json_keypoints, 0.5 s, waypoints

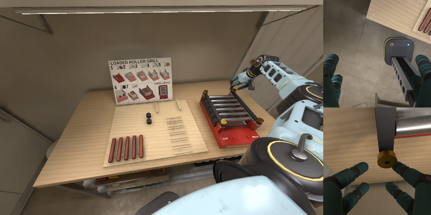R 422 -766 141, 38 -22 -90, 50 87 1, 35, tips 19 -21 131, 19 30 133, -19 22 131, -19 -21 131. L 350 340 387, 0 0 -100, 0 -100 0, 112, tips 19 66 131, 19 -66 131, -19 -66 131, -19 66 131. Base. Head -28 46. Camera 123 -38 560, 61 -33 -72, -48 -88 0
{"right": {"points": [376.4, -740.6, 248.5, 408.7, -790.3, 140.6, 436.2, -742.6, 140.9], "thumb": [18.8, -20.8, 131.0], "index": [18.6, 30.5, 132.5], "middle": [-18.6, 21.8, 131.2], "ring": [-18.6, -21.2, 130.7]}, "left": {"points": [350.3, 340.2, 507.1, 350.1, 274.2, 387.2, 350.1, 405.9, 386.9], "thumb": [18.6, 66.1, 131.1], "index": [18.6, -66.1, 131.0], "middle": [-18.6, -66.1, 131.0], "ring": [-18.6, 66.1, 131.0]}, "base": [0.0, 0.0, 0.000], "head": [-0.495, 0.799]}

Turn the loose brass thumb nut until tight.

{"right": {"points": [372.8, -699.3, 247.2, 407.2, -746.5, 139.8, 430.5, -706.4, 139.7], "thumb": [18.7, -21.9, 131.0], "index": [18.6, 21.0, 130.9], "middle": [-18.6, 21.3, 131.2], "ring": [-18.6, -21.5, 130.8]}, "left": {"points": [349.2, 337.4, 508.2, 349.1, 271.5, 388.2, 349.1, 403.2, 388.1]}, "base": [0.1, -0.5, -0.001]}
